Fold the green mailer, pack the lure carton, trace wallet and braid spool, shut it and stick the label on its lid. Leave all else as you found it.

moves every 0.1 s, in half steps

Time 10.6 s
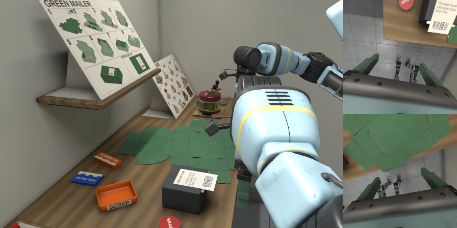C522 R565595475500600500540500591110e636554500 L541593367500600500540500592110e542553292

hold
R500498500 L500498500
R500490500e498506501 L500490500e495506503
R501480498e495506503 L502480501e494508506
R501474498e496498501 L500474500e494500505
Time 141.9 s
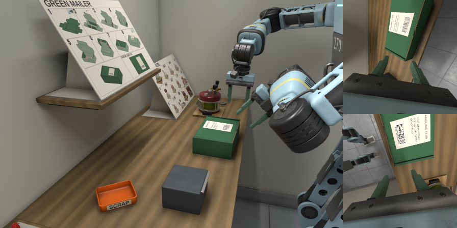C522 R573597523497600500406497534060e617515577 L565595469437575523570567475060e572562385

R538484541
R519496519
hold
hold
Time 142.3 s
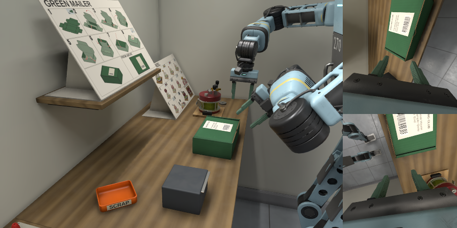C522 R576595526497600500406497534060e623513583 L565595469437575523570567475060e572562385

hold
hold
hold
hold
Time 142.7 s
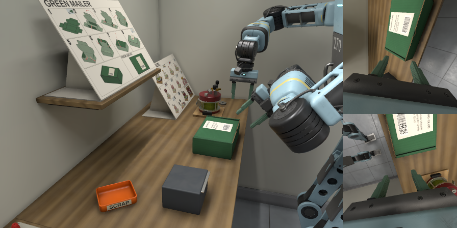C522 R576595526497600501406497534060e622513582 L565595469437575523570567475060e572561385

hold
hold
hold
hold
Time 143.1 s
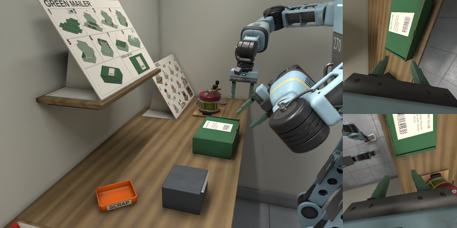C522 R576595526497600501406497534060e622513582 L565595469437575523570567475060e572561385

done
